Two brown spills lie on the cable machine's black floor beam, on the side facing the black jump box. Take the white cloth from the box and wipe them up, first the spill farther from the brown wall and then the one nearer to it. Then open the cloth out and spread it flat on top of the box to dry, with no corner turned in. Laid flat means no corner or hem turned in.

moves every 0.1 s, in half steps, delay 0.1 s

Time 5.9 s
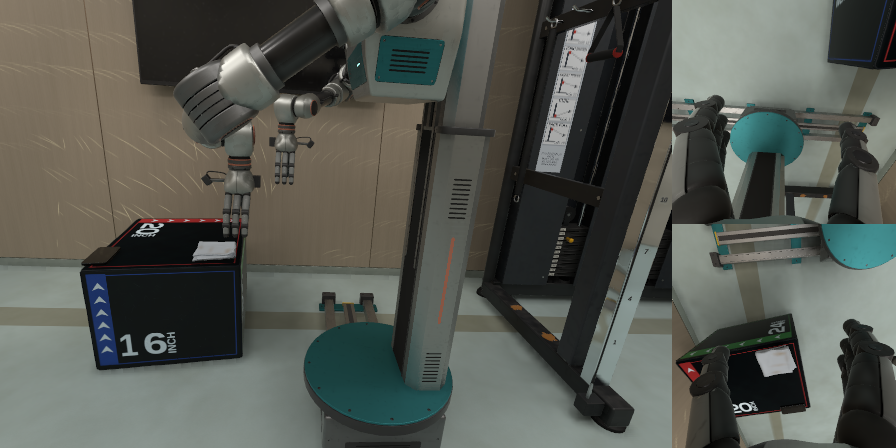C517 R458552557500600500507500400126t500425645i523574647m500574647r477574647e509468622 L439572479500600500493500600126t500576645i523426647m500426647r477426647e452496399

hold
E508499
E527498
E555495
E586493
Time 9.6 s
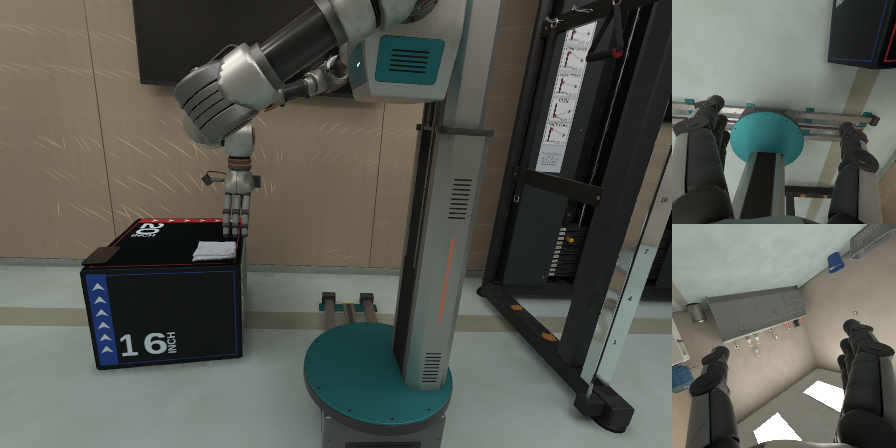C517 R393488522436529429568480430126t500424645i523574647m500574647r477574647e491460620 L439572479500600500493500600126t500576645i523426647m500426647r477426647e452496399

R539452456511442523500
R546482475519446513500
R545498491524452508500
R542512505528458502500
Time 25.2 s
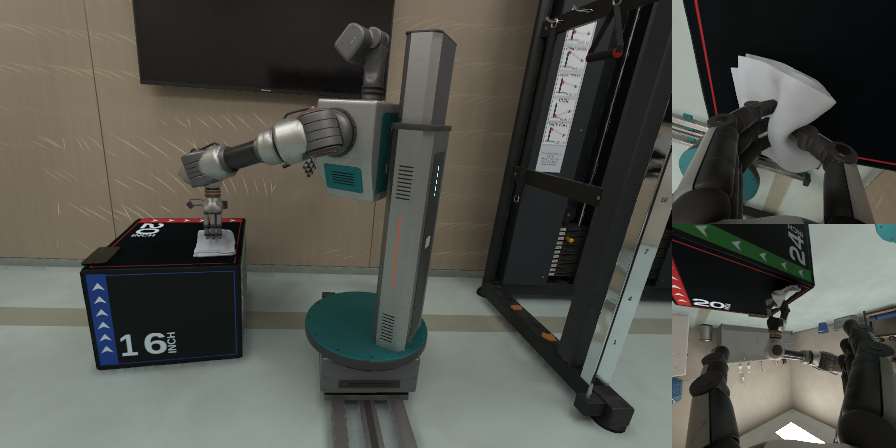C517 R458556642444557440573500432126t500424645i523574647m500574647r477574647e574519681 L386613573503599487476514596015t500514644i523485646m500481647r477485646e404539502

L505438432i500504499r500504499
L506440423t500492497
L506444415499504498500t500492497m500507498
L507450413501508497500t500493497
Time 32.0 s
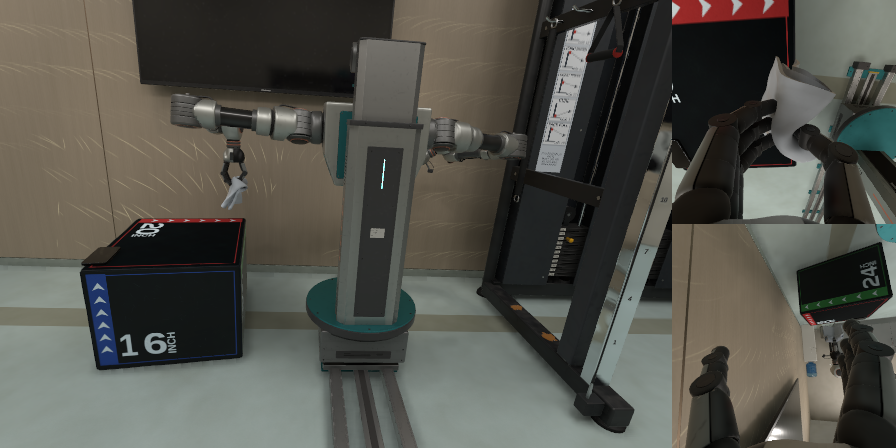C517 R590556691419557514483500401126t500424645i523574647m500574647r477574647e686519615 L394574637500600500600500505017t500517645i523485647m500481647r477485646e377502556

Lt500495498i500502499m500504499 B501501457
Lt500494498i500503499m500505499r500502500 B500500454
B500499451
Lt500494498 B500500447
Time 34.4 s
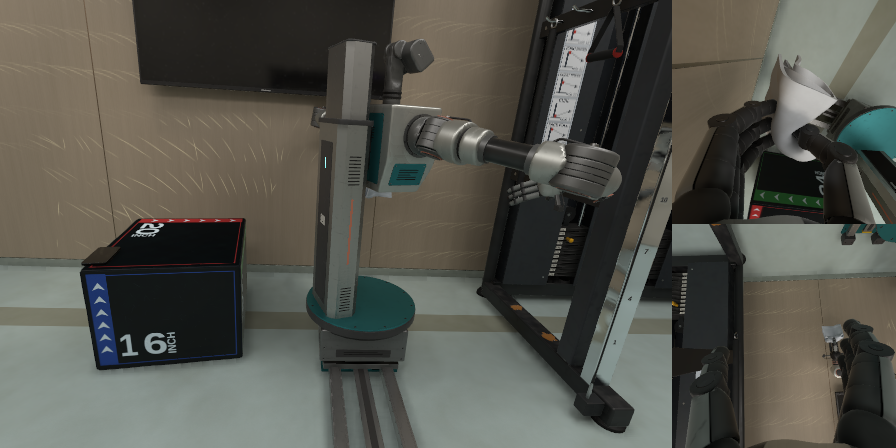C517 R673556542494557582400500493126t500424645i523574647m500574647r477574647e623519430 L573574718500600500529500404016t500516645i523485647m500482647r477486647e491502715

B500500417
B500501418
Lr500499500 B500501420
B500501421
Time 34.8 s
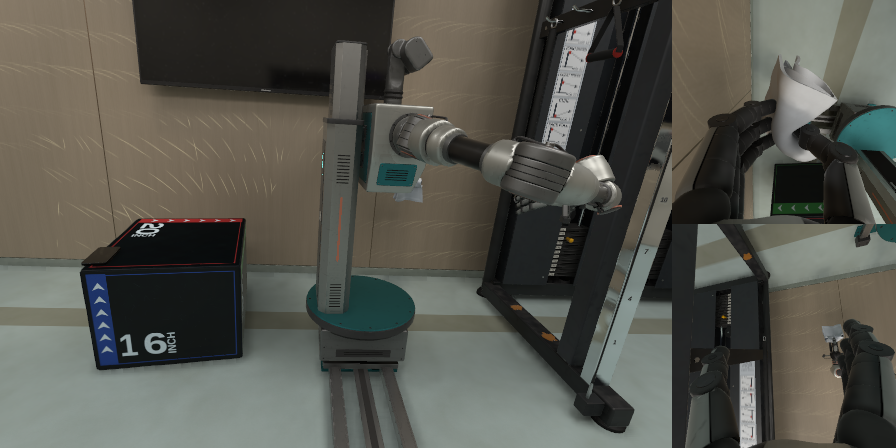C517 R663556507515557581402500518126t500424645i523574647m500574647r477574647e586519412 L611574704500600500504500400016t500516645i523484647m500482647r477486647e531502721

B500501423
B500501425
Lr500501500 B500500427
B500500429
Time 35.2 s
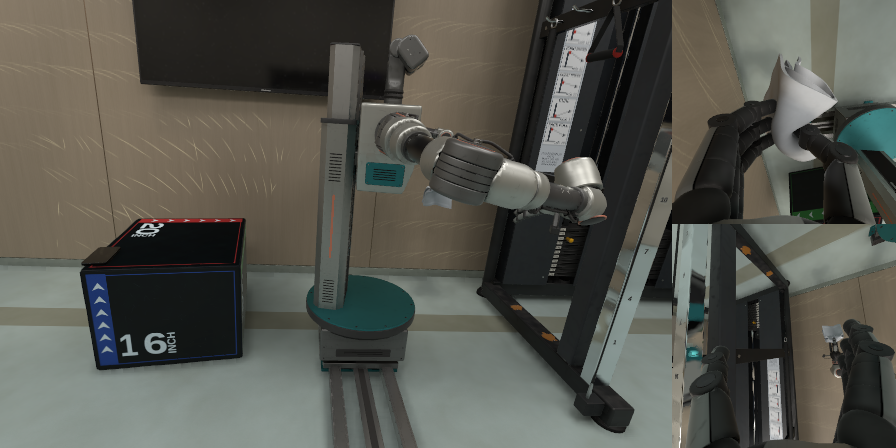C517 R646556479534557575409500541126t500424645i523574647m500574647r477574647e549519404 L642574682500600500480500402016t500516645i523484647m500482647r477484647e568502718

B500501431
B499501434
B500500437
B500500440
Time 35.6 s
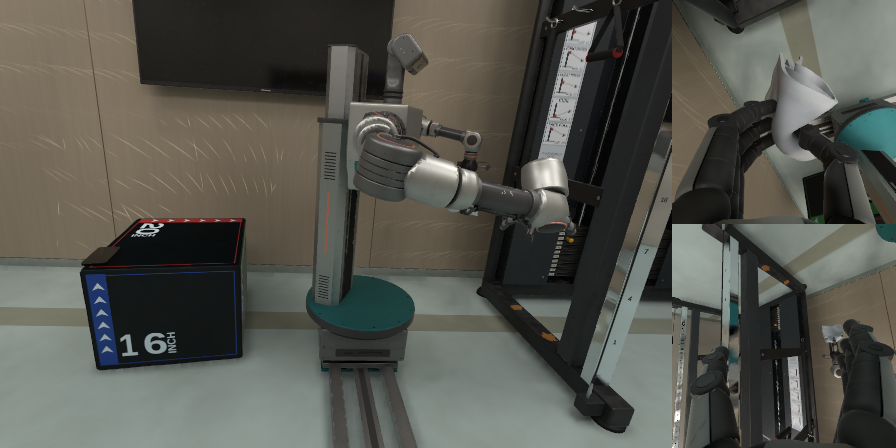C517 R626556458549557566419501559126t500424645i523574647m500574647r477574647e515519405 L664574658500600500461500408016t500516645i523484647m500482647r477485647e599502708

B500500443
B500500447
B500500451
B500501454
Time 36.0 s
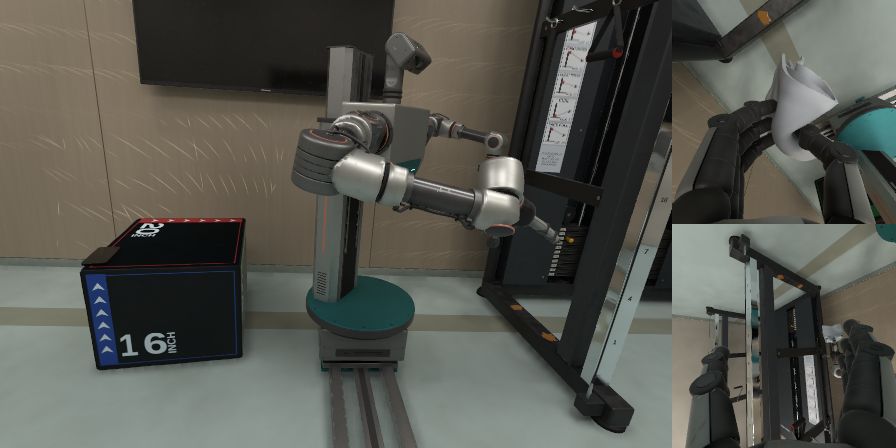C517 R607556444559557557430500572126t500424645i523574647m500574647r477574647e489519410 L677574634500600500446500416016t500516645i523484647m500482647r477485647e622502695

B500500457
B500500461
B500500466
B499500470
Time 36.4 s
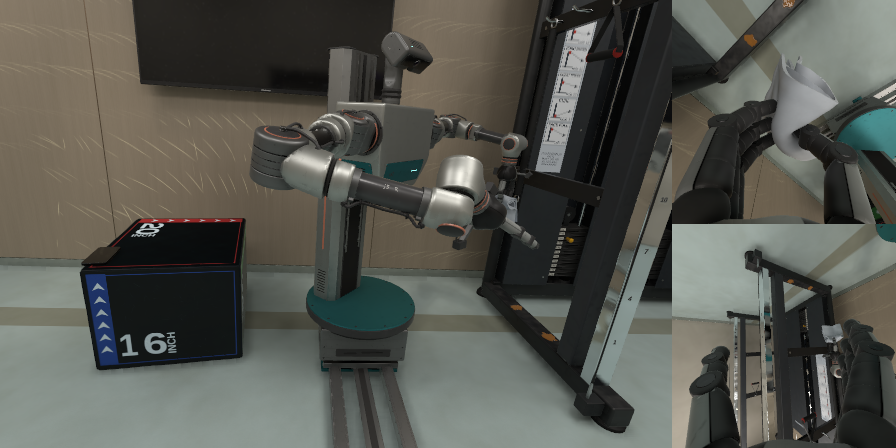C517 R591556436566557549440500580126t500424645i523574647m500574647r477574647e470519417 L685574616500600500436500423016t500516645i523484647m500482647r477485647e637502683

Lt500498500 B500500473
B500500477
B500500482
Lt500498499m500502499 B500501487
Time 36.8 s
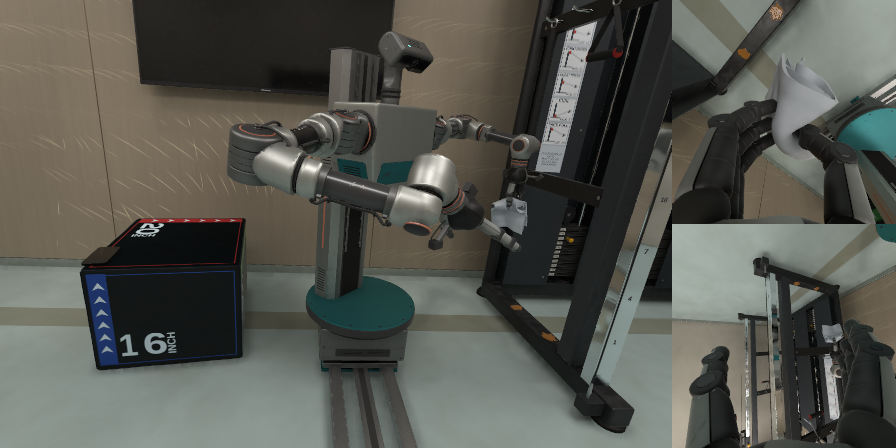C517 R582556432569557545446500584126t500424645i523574647m500574647r477574647e460519422 L688574605500600500430500428017t500517646i523484647m500482647r477485647e646502676

B500500491
hold
hold
hold
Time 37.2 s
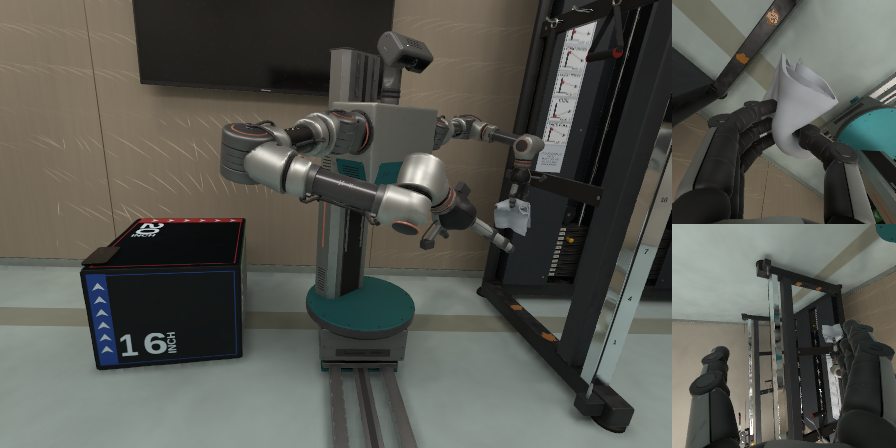C517 R580556432570557543447500585126t500424645i523574647m500574647r477574647e457519424 L689574603500600500429500429017t500517645i523484647m500482647r477485647e647502674

hold
hold
hold
hold
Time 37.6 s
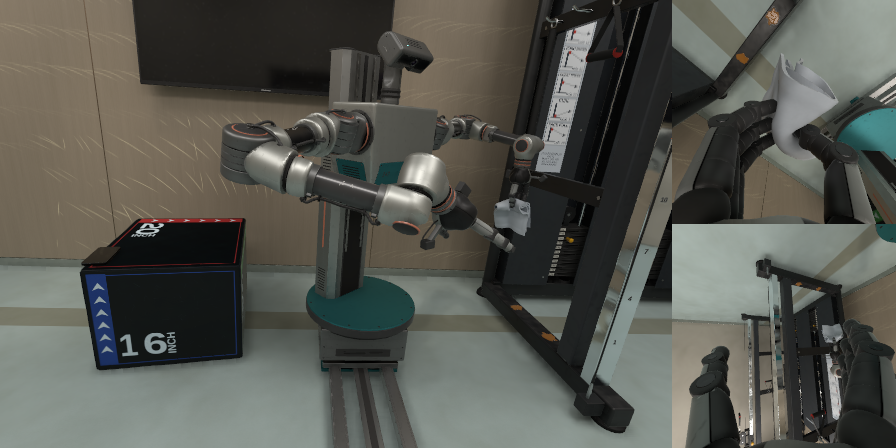C517 R580556432570557543447500585126t500424645i523574647m500574647r477574647e457519424 L689574603500600500429500429017t500517645i523484647m500482647r477485647e647502674

R500502500 L500502500
R500508500e500508500 L500508500e500508500
R500516500e500518500 L500516500e500518500
R500524500e500524500 L500522500e500526500
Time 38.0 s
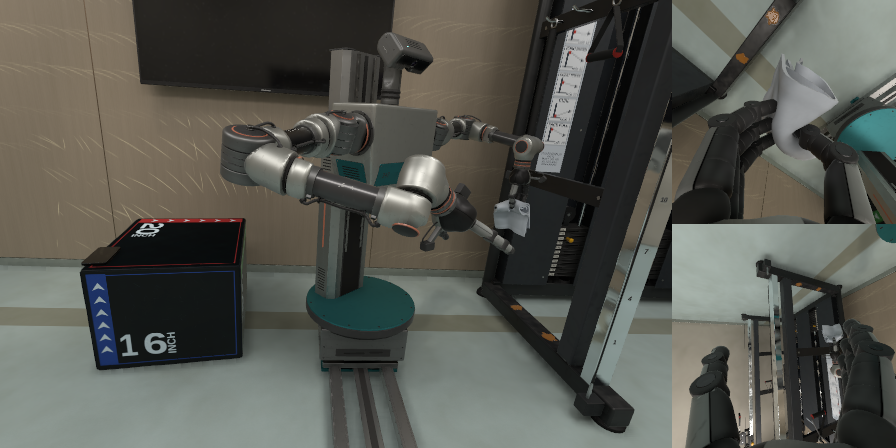C517 R580558432570557543447500585126t500424645i523574647m500574647r477574647e457521424 L689576603500600500429500429017t500517645i523484647m500482647r477485647e647504674

R500530500e500530500 L500528500e500530500
R500534500e500536500 L500534500e500534500
R500540500e500538500 L500542500e500538500
R500548500e500540500 L500548500e501538499
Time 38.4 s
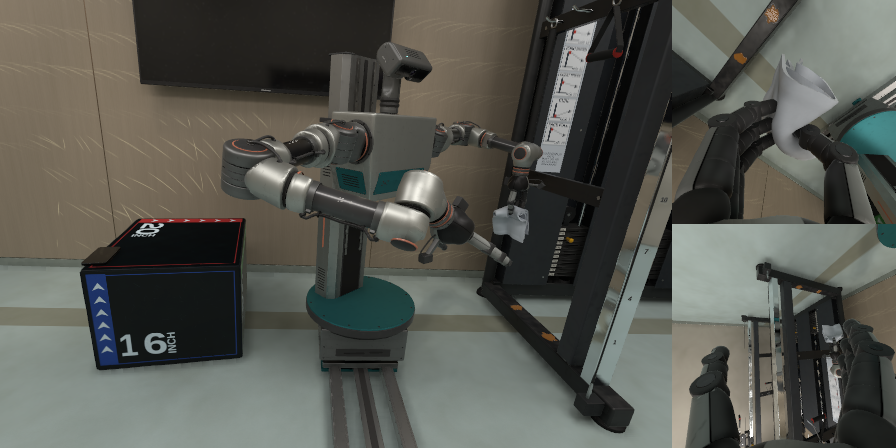C517 R580566432570557543447500585126t500424645i523574647m500574647r477574647e458528424 L689584603500600500429500429017t500517645i523484647m500482647r477485647e647511674

R500548500e500542500 L501546499e501538499
R500544500e500542500 L500542500e500542500
R500542500e500542500 L500542500e500544500
R500540500e500542500 L500540500e500542500
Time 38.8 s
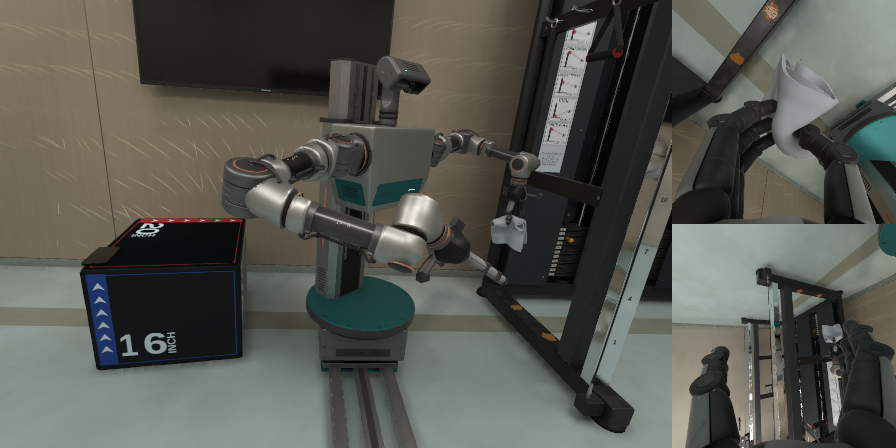C517 R580577432570557543447500585126t500424645i523574647m500574647r477574647e458538424 L689594603500600500429500429017t500517645i523484647m500482647r477485647e648521674

R500542500e500542500 L500542500e500542500
R500542500e500542500 L500544500e500542500
R500542500e500542500 L500542500e500542500
R500542500e500542500 L500542500e500542500
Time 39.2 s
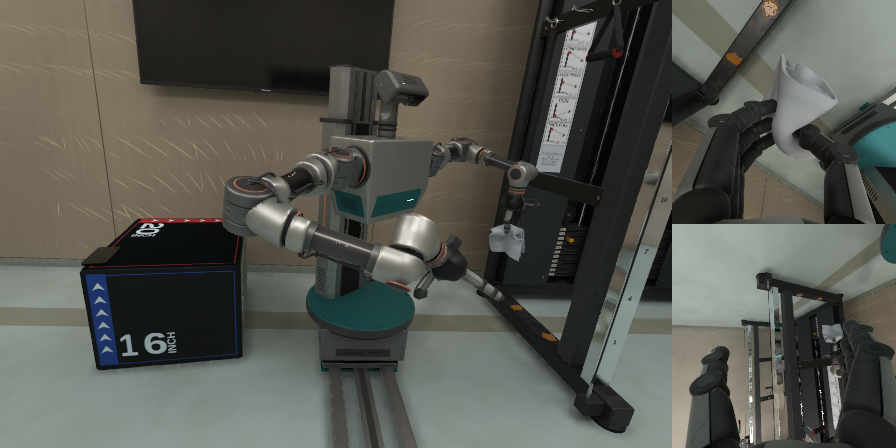C517 R580586432570557543447500585126t500424645i523574647m500574647r477574647e458547424 L689604603500600500429500429017t500517645i523484647m500482647r477485647e648530674

R500540500e500542500 L500540500e499542501
R500542500e500544500 L500540500e499544501
R500544500e500544500 L500542500e500544500
R500544500e500544500 L500544500e500542500
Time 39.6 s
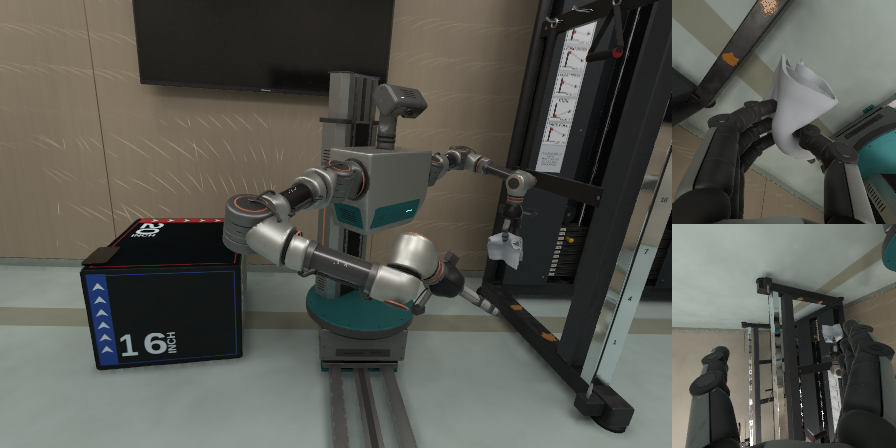C517 R580596432570557543447500585126t500424645i523574647m500574647r477574647e458557424 L689613603500600500429500429017t500517645i523484647m500482647r477485647e648540674

R500542500e500542500 L500542500e500544500
R500542500e500542500 L500542500e499544501
R500544500e500544500 L500544500e500544500
R500544500e500544500 L500544500e500544500
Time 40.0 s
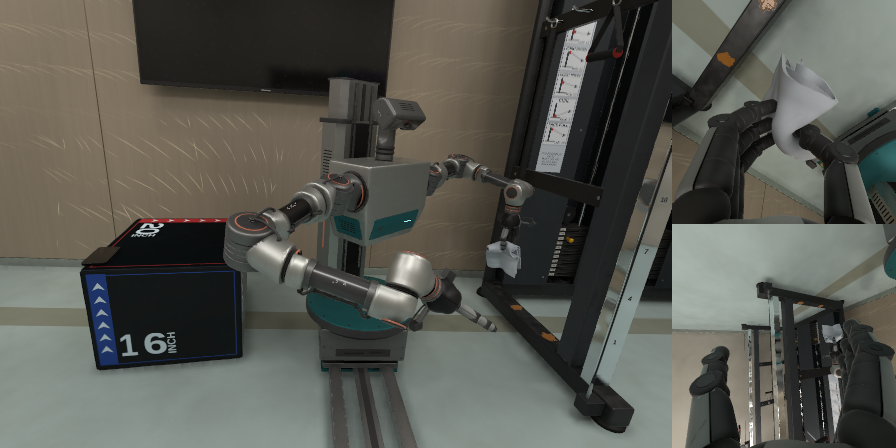C517 R580606432570557543447500585126t500424645i523574647m500574647r477574647e458567424 L689623603500600500429500429017t500517645i523484647m500482647r477485647e648550674

R500544500e500544500 L500544500e500544500
R500544500e500544500 L500544500e500544500
R500544500e500544500 L500544500e500544500
R500542500e500544500 L500542500e500544500
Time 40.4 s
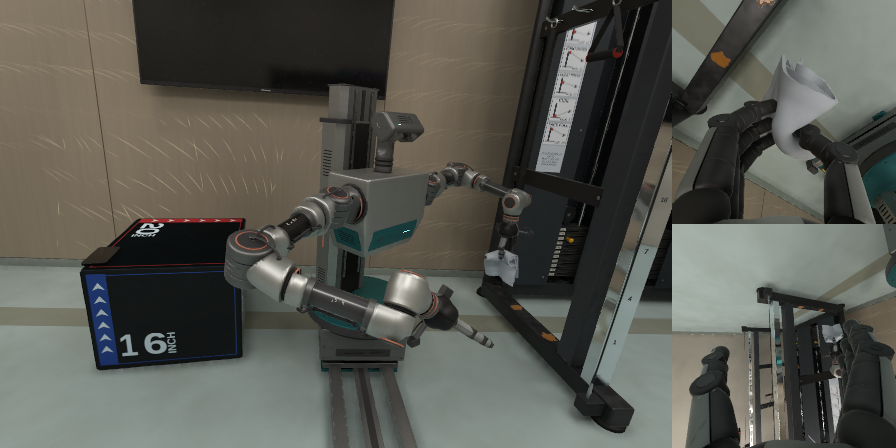C517 R580616432570557543447500585126t500424645i523574647m500574647r477574647e458577424 L689633603500600500429500429017t500517645i523484647m500482647r477485647e648560674

R500542500e500542500 L500540500e499542501
R500544500e500542500 L500542500e500542500
R499542499e500542500 L500542500e500542500
R499544499e500544500 L500544500e500544500
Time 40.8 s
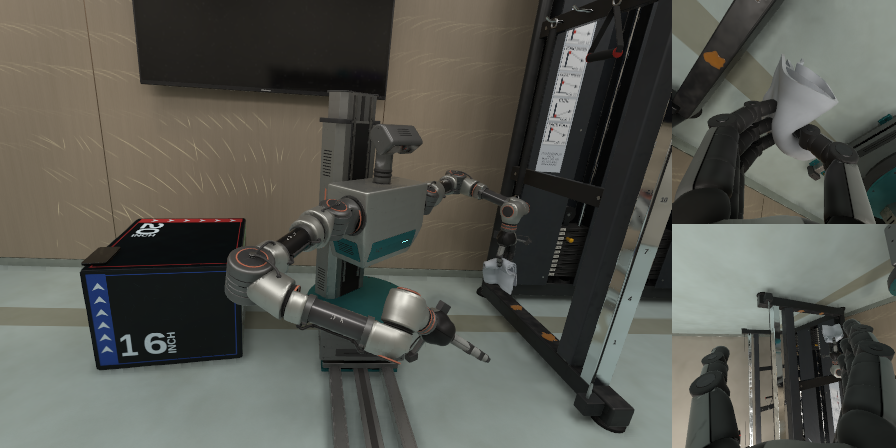C517 R580625432570557543447500585126t500424645i523574647m500574647r477574647e458586424 L689643603500600500429500429017t500517645i523484647m500482647r477485647e648569674

R500542500e500544500 L499544501e499544501
R501542501e500544500 L500542500e500542500
R500542500e500542500 L500540500e500542500
R500542500e500542500 L500542500e500542500
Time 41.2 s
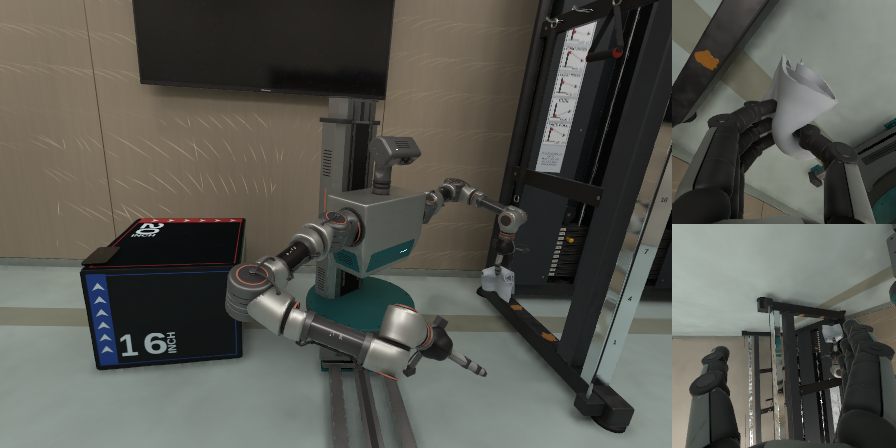C517 R580635432570557543447500585126t500424645i523574647m500574647r477574647e458596424 L689652603500600500429500429017t500517645i523484647m500482647r477485647e648579674

R500540500e500542500 L500540500e500542500
R500536500e500540500 L500536500e500542500
R500530500e500536500 L500530500e499540501
R500522500e500528500 L500522500e499530501
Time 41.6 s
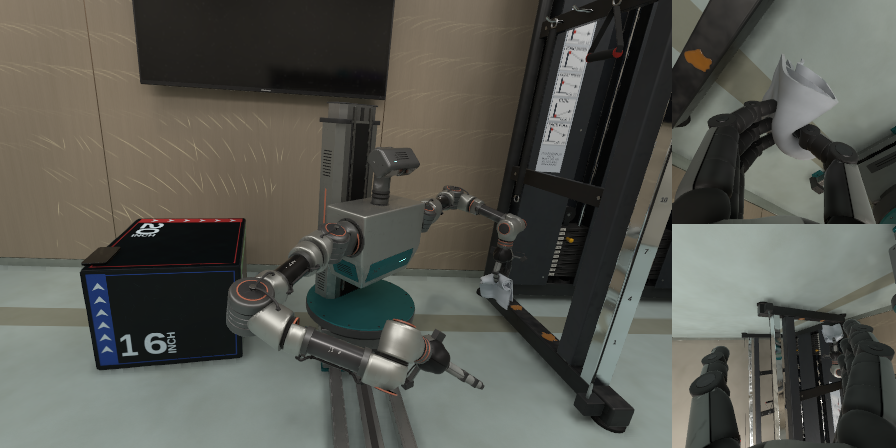C517 R580643432570557543447500585126t500424645i523574647m500574647r477574647e458605424 L689660603500600500429500429017t500517645i523484647m500482647r477485647e647588674

R500516500e500518500 L500514500e500518500
L500508500e499506501
R500504500
hold
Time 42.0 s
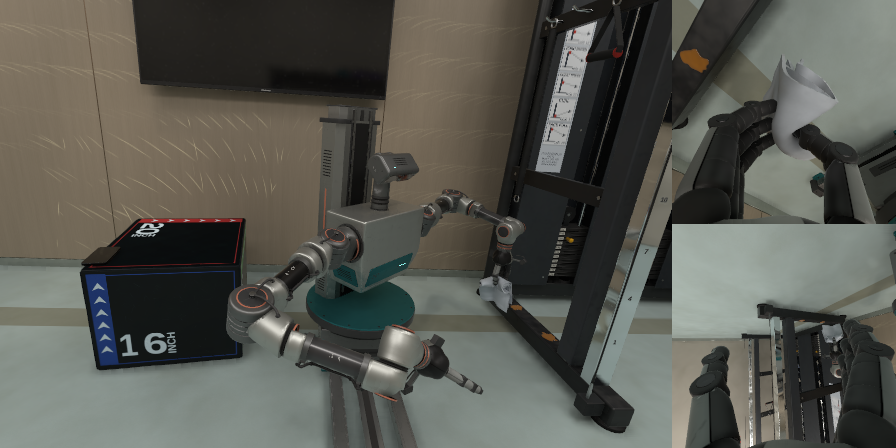C517 R580645432570557543447500585126t500424645i523574647m500574647r477574647e457608424 L689662603500600500429500429017t500517645i523484647m500482647r477485647e647591674

hold
hold
hold
E514499
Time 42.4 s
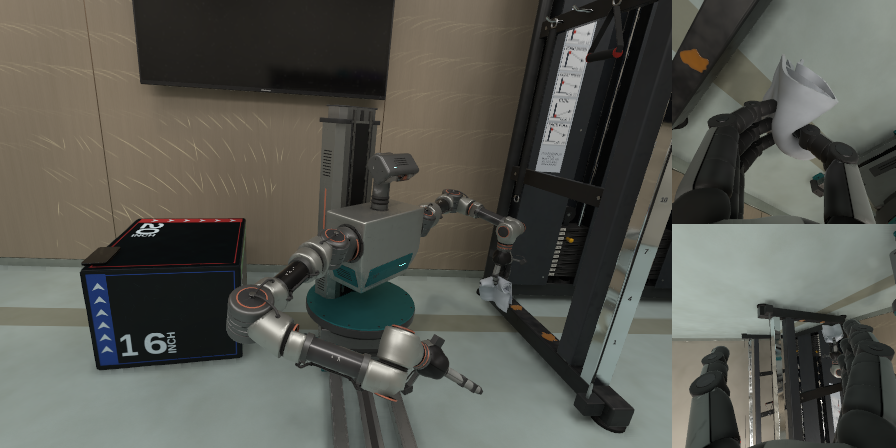C517 R580645432570557543447500585126t500424645i523574647m500574647r477574647e457608424 L689662603500600500429500429017t500517645i523484647m500482647r477485647e647591674

E541497
E574494
E605492
E626491
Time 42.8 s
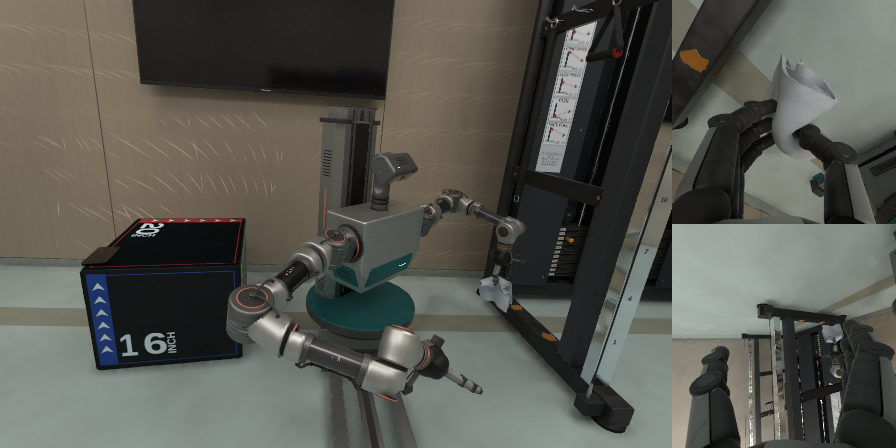C517 R580645432570557543447500585126t500424645i523574647m500574647r477574647e457608424 L689662603500600500429500429017t500517645i523484647m500482647r477485647e647591674

E636490
E631491
E614492
E584494
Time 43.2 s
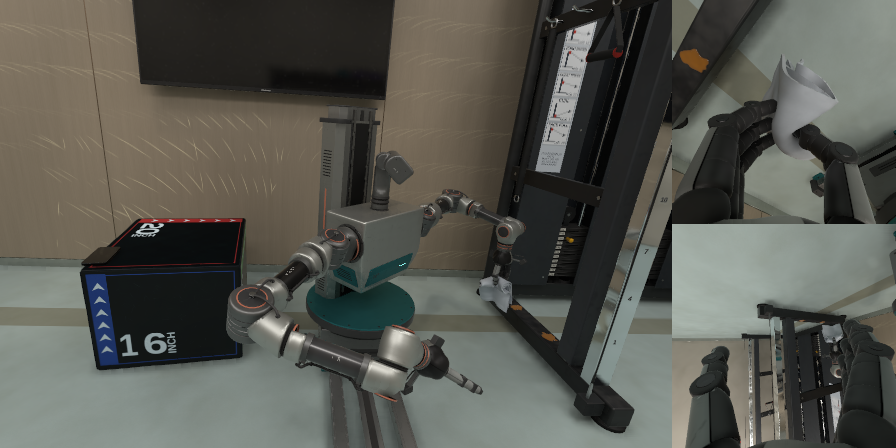C517 R580645432570557543447500585126t500424645i523574647m500574647r477574647e457608424 L689662603500600500429500429017t500517645i523484647m500482647r477485647e647591674

E549496
hold
hold
hold
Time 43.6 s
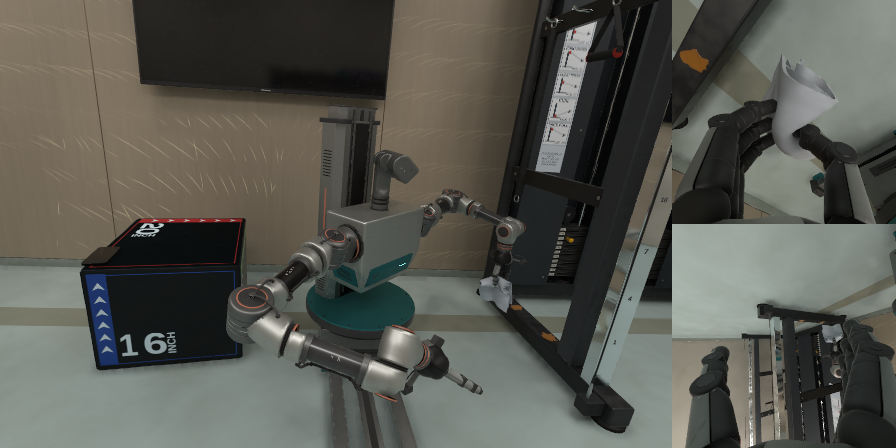C517 R580645432570557543447500585126t500424645i523574647m500574647r477574647e457608424 L689662603500600500429500429017t500517645i523484647m500482647r477485647e647591674

hold
hold
hold
hold
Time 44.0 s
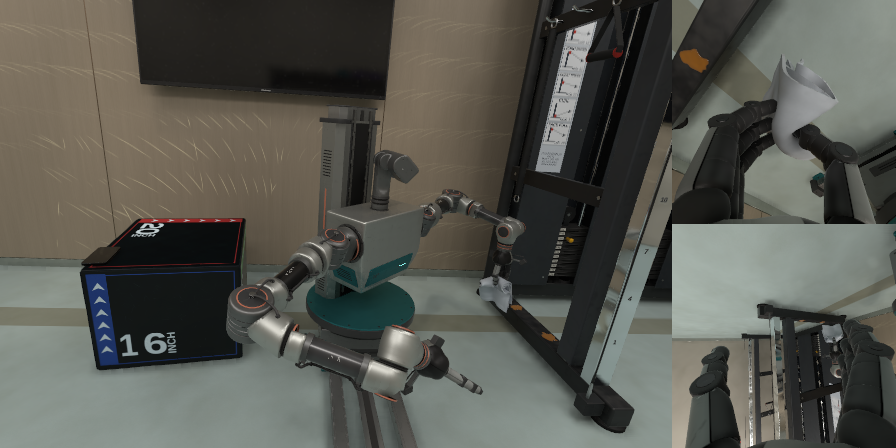C517 R580645432570557543447500585126t500424645i523574647m500574647r477574647e457608424 L689662603500600500429500429017t500517645i523484647m500482647r477485647e647591674

hold
hold
hold
L541510509498478500500
